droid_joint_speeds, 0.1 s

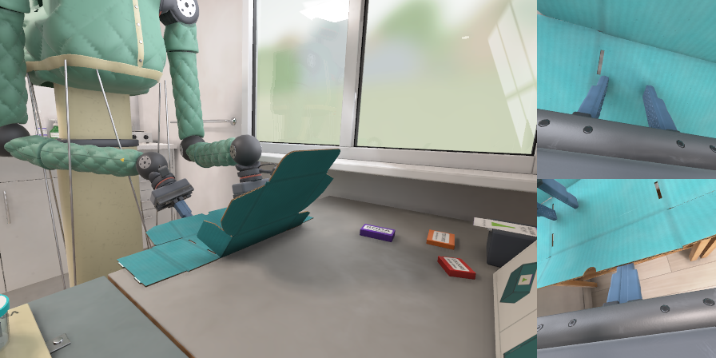R joints -25 4 -33 110 -32 -44 49, 428 48 757, 71 15 -69, -2 -97 -24, 0. L joints -5 8 -16 104 2 -83 17, 589 161 757, 26 0 -97, -1 -100 0, 49. Torso joints 922. Base. Camera 1059 -353 1004, -64 75 -17, 76 65 2

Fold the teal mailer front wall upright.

[0.12, 0.00, -0.02, 0.17, 0.16, -0.25, -0.15, 1.00, 0.00, 0.00, 0.00, 0.00, 0.00, 0.00, 0.00, 0.55, -0.001, 0.000, 0.000, 0.00]
